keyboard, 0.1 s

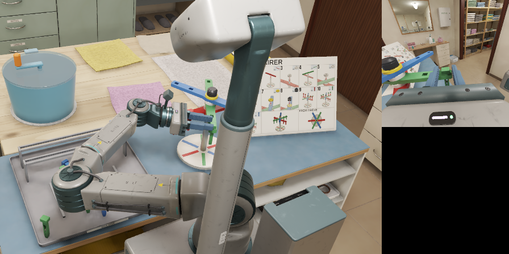R 145 841 1138, 99 10 3, 3 2 -100, 32. Base. Camera 1901, 6 60 80, 99 -10 0

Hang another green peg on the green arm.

> r4
